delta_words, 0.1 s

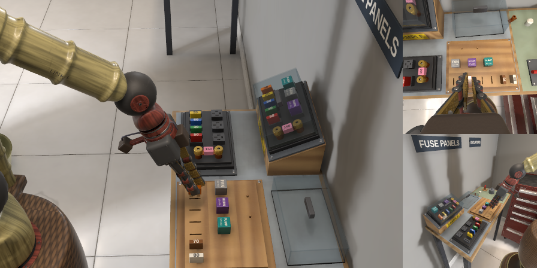R -19 830 738, 38 93 1, 3 0 -100, 8. Camera 906, 0 68 74, 100 0 0

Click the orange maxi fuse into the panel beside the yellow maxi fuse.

R right 1 up 20 away 40 tipaway 0 close 8
